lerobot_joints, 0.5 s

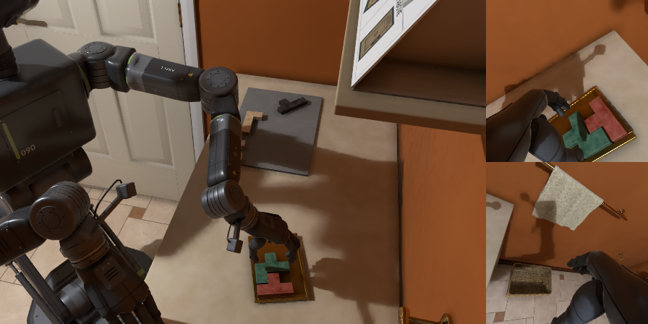R joints 90 29 -64 86 -124 92 -132, 598 -139 257, 0 0 -100, 100 0 0, 96, tips 15 -12 123, 21 106 124, 4 106 125, -13 107 122, -28 104 102. L joints 90 27 -101 77 52 -83 101, 623 209 60, 2 1 -100, -71 -70 -3, 66, tips 15 -8 124, 23 -91 125, 6 -87 125, -10 -40 66, -21 -39 60. Torso joints 291. Base. Camera 984 -307 970, -48 54 -69, 75 66 0
{"right_j1.pos": 90.2, "right_j2.pos": 29.2, "right_j3.pos": -63.5, "right_j4.pos": 85.6, "right_j5.pos": -123.8, "right_j6.pos": 91.6, "right_j7.pos": -132.1, "right_grip.pos": 100, "right_thumb_x.pos": 14.9, "right_thumb_y.pos": -12.0, "right_thumb_z.pos": 123.1, "right_index_x.pos": 21.1, "right_index_y.pos": 105.6, "right_index_z.pos": 124.2, "right_middle_x.pos": 3.9, "right_middle_y.pos": 106.3, "right_middle_z.pos": 125.3, "right_ring_x.pos": -12.5, "right_ring_y.pos": 106.7, "right_ring_z.pos": 121.6, "right_little_x.pos": -28.2, "right_little_y.pos": 104.3, "right_little_z.pos": 102.2, "left_j1.pos": 90.3, "left_j2.pos": 27.3, "left_j3.pos": -100.7, "left_j4.pos": 76.6, "left_j5.pos": 52.0, "left_j6.pos": -82.7, "left_j7.pos": 101.0, "left_grip.pos": 69, "left_thumb_x.pos": 15.2, "left_thumb_y.pos": -8.3, "left_thumb_z.pos": 124.4, "left_index_x.pos": 23.5, "left_index_y.pos": -91.5, "left_index_z.pos": 125.3, "left_middle_x.pos": 6.5, "left_middle_y.pos": -86.7, "left_middle_z.pos": 125.0, "left_ring_x.pos": -9.7, "left_ring_y.pos": -40.3, "left_ring_z.pos": 65.9, "left_little_x.pos": -21.0, "left_little_y.pos": -38.9, "left_little_z.pos": 59.9, "t1.pos": 290.5, "forward.pos": 0.0, "left.pos": 0.0, "turn_left.pos": 0.0}

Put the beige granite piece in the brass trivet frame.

{"right_j1.pos": 89.9, "right_j2.pos": 29.2, "right_j3.pos": -63.6, "right_j4.pos": 85.5, "right_j5.pos": -123.9, "right_j6.pos": 91.3, "right_j7.pos": -132.2, "right_grip.pos": 100, "right_thumb_x.pos": 14.9, "right_thumb_y.pos": -12.0, "right_thumb_z.pos": 123.1, "right_index_x.pos": 21.1, "right_index_y.pos": 105.6, "right_index_z.pos": 124.3, "right_middle_x.pos": 3.9, "right_middle_y.pos": 106.3, "right_middle_z.pos": 125.3, "right_ring_x.pos": -12.6, "right_ring_y.pos": 106.7, "right_ring_z.pos": 121.6, "right_little_x.pos": -28.2, "right_little_y.pos": 104.3, "right_little_z.pos": 102.2, "left_j1.pos": 92.5, "left_j2.pos": 54.9, "left_j3.pos": -104.6, "left_j4.pos": 108.4, "left_j5.pos": 46.2, "left_j6.pos": -81.9, "left_j7.pos": 102.6, "left_grip.pos": 43, "left_thumb_x.pos": 15.2, "left_thumb_y.pos": -18.1, "left_thumb_z.pos": 124.3, "left_index_x.pos": 23.5, "left_index_y.pos": -76.8, "left_index_z.pos": 125.4, "left_middle_x.pos": 6.5, "left_middle_y.pos": -75.4, "left_middle_z.pos": 125.0, "left_ring_x.pos": -9.8, "left_ring_y.pos": -40.1, "left_ring_z.pos": 65.6, "left_little_x.pos": -20.7, "left_little_y.pos": -38.8, "left_little_z.pos": 59.9, "t1.pos": 292.3, "forward.pos": 0.0, "left.pos": 0.1, "turn_left.pos": 0.0}
